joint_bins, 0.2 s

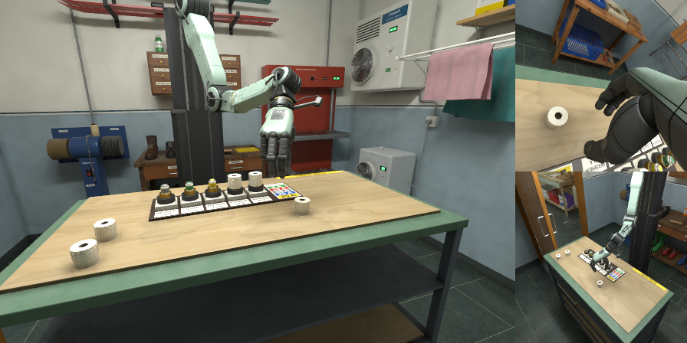R joints -24 19 84 -33 -85 60, 650 147 129, 0 -1 -100, 78 -62 0, 57, tips 19 18 148, 31 94 150, 8 94 150, -13 49 80. Torso joints 835. Base. Camera 1236 -121 300, -91 31 -27, 32 95 -2

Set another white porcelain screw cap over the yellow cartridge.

130 136 114 138 146 106 126 128 128 128 128 128 128 128 128 128 128 128 128 128 128 128 128
